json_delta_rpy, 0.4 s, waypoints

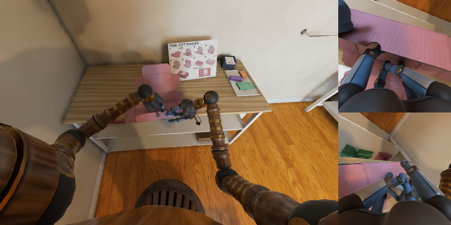R 592 56 865, -10 74 -67, -8 66 74, 0, tips 0 28 159, 32 5 190, -1 34 189, -27 5 188. L 678 181 829, 35 -9 -93, -90 26 -36, 0, tips 0 -27 161, 41 -5 188, -1 -35 190, -33 -6 190. Base. Head 8 55. Camera 106 11 1608, 57 8 -82, 14 -99 0

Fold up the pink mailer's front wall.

{"right": {"position": {"x": 24.0, "y": 1.4, "z": -6.0}, "rotation": {"roll": -1.8, "pitch": -0.3, "yaw": 5.2}, "thumb": {"thumb_x": 0.0, "thumb_y": 0.9, "thumb_z": -1.3}, "index": {"index_x": -0.6, "index_y": 0.2, "index_z": -0.1}, "middle": {"middle_x": 0.3, "middle_y": -0.8, "middle_z": -0.2}, "ring": {"ring_x": -10.4, "ring_y": 0.4, "ring_z": 2.8}}, "left": {"position": {"x": -1.6, "y": -0.1, "z": -9.0}, "rotation": {"roll": -0.4, "pitch": 1.0, "yaw": -0.5}, "thumb": {"thumb_x": 0.0, "thumb_y": -2.5, "thumb_z": -2.0}, "index": {"index_x": 0.1, "index_y": 5.0, "index_z": 2.6}, "middle": {"middle_x": 0.2, "middle_y": 2.5, "middle_z": -0.1}, "ring": {"ring_x": -8.4, "ring_y": 15.3, "ring_z": 1.6}}, "base": {"forward": 0.2, "left": 0.0, "turn_left": 0.0}, "head": {"pan": 0.2, "tilt": 0.0}}
